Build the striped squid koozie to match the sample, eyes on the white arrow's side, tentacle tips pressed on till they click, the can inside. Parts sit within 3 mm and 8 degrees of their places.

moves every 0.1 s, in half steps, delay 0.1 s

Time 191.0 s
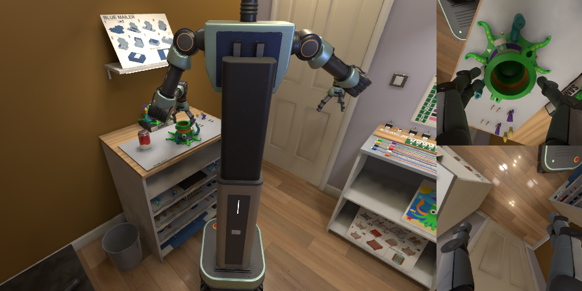C534 R683644570500600500400500504126t500425646i512574647m488574647e660581494 L449664564500600501403499525095t500557645i512445647m488445647e436612485

L496468499
L499480497
hold
hold
hold
B503497502
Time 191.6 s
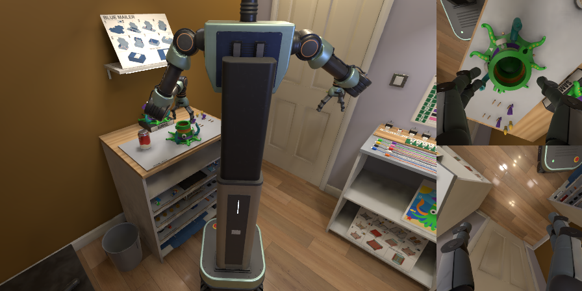C534 R683644570500600500400500504126t500425646i512574647m488574647e660581494 L449660564500600501403499525095t500557645i512445647m488445647e433610486

B512489508
B523478517
B532469523
B536464526
B536465526
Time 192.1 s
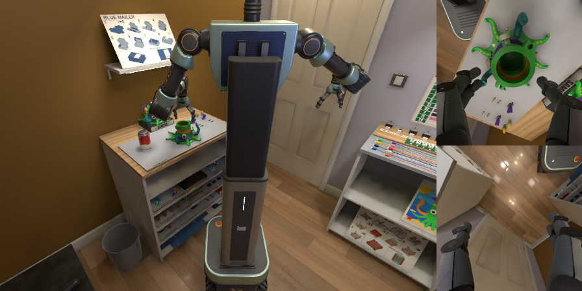C534 R686643587500600500400500498126t500425646i512574647m488574647e671581515 L454660568500600501402500520095t500557645i512445647m488445647e446611492

B529472521
B520481514
L486500486503502499500
hold
hold
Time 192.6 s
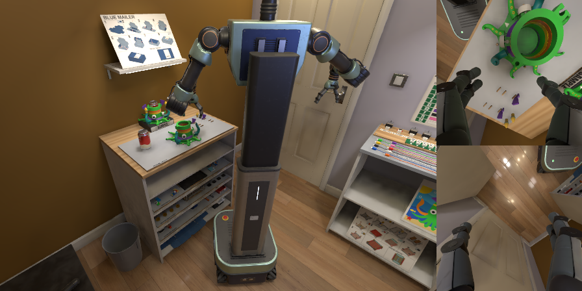C534 R693645609500600499400499493126t500425646i512574647m488574647e678580528 L461660577499600500401499515095t500557645i512445647m488445647e452610496

hold
hold
hold
hold
hold
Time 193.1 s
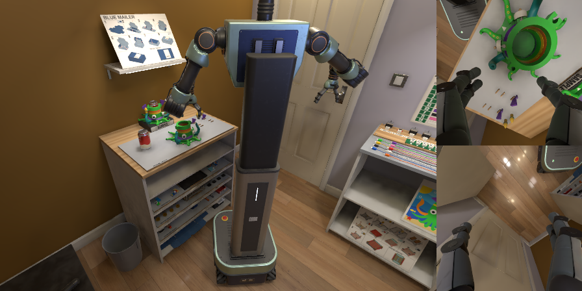C534 R692645608500600499400500493126t500425646i512574647m488574647e677581529 L461660576499600501401499515095t500557645i512445647m488445647e453611497

hold
hold
L498504510500504500500t500494500i500505500m500504500
L501510530500508500500t500487500i500512500m500511500
L500520554500516500500i500512500m500511500
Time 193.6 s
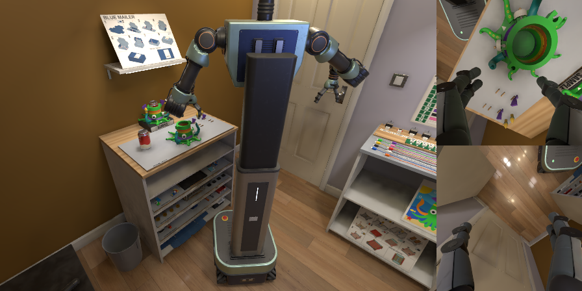C534 R691644607500600500400500493126t500425646i512574647m488574647e677581529 L460661577500600501402499517090t500554645i512447646m488447647e456612499

R499500502 L499528573500528500500t500492500i500512500m500511500
L498536592500542500500t500496500i500512500m500512500
L498540603500552500500t500497500i500512500m500512500
L499540601500552500500t500495500i500512500m500512500
L500536592502546501500t500490500i500512500m500512500
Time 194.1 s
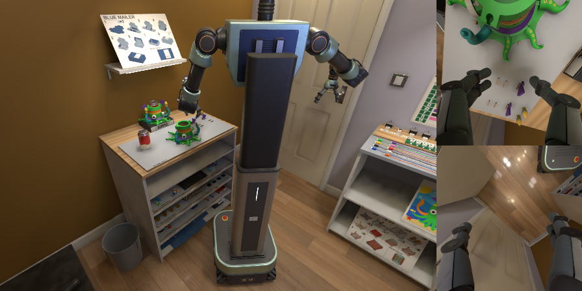C534 R692644608500600500400500493126t500425646i512574647m488574647e677581529 L460670601501600500414501551061t500543645i512465647m488465647e469615525

L498530575502534501500t500488500i500512500m500512500
L498526559502524501500t500488500i500512500m500513500
L498520538502512501500t500488500i500505500m500506500
L496512520502506501500t500488500i500505500m500505500
L498504506t500498499m500503499
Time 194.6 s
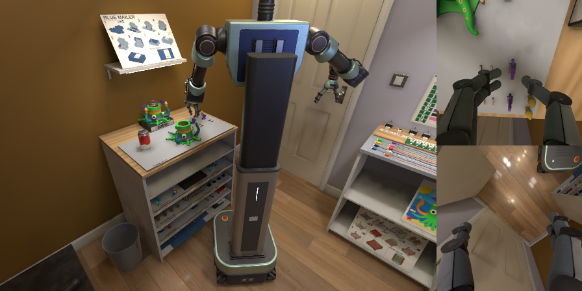C534 R692644608500600500400500493126t500425646i512574647m488574647e677581529 L460678618500600500428501570030t500526645i512480647m488480647e473610540

L498500499t500496498i500507498m500507498
Lt500499500i500501500m500501500
Lt500494499i500503499m500503499
Lt500490498i500505498m500505498
Lt500499501i500498501m500498501
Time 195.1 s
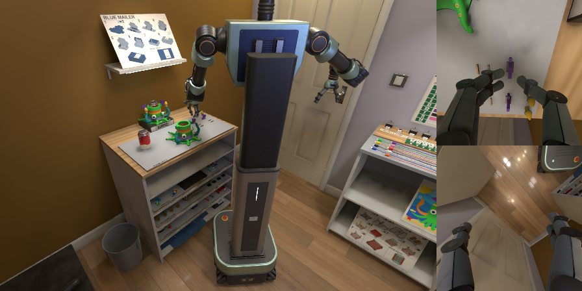C534 R692644607500600500400500493126t500425646i512574647m488574647e677581529 L460678619500600500429500570018t500520644i512484646m488484646e473610541

L498506499t500500501i500499500m500500501
L498516499t500504502i500496502m500496502
L498526499
L497536501m500498500
L498534499i500499500
